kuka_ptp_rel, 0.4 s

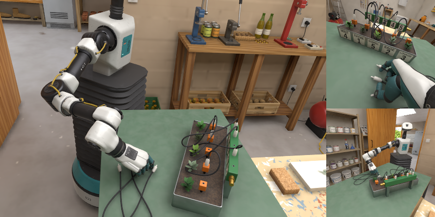R joints 22 68 81 97 -72 -15, 479 -513 14, -7 37 -93, 98 19 0, 21, tips 17 29 106, 21 87 125, 7 43 74, -10 40 66, -21 40 59. Torso joints 250. Base. Camera 787 -1110 701, -32 78 -54, 90 43 9

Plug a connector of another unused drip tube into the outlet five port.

PTP_REL {A1 4.51, A2 -3.63, A3 -1.73, A4 -4.39, A5 -3.36, A6 0.36}
GRIP(20.8)
